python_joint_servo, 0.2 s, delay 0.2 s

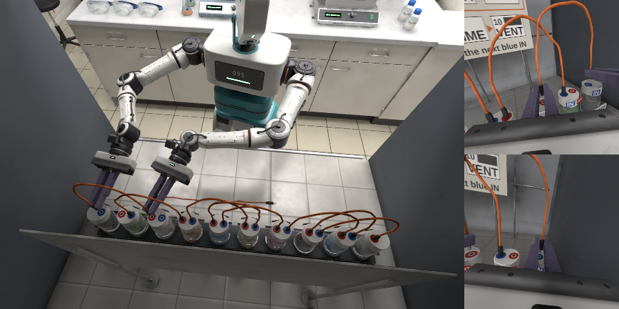R joints 71 45 -68 86 14 -36 63, 775 -256 196, 98 10 -17, 10 -99 0, 11. L joints 85 -2 -90 68 6 -64 87, 734 -91 197, 98 -11 -17, -11 -99 0, 11. Torso joints 355. Base. Camera 903 232 907, -52 -18 -83, -33 94 1
right.servo_j([1.236, 0.783, -1.186, 1.494, 0.240, -0.623, 1.094])
right.gripper.move(0.011)
left.servo_j([1.488, -0.034, -1.574, 1.182, 0.102, -1.110, 1.518])
left.gripper.move(0.011)
torso.move(0.355)
base.move(0.000, 0.000, 0.000)

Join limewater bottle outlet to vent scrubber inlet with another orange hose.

right.servo_j([1.219, 0.778, -1.180, 1.489, 0.219, -0.616, 1.104])
right.gripper.move(0.000)
left.servo_j([1.474, -0.035, -1.578, 1.176, 0.088, -1.106, 1.526])
left.gripper.move(0.000)
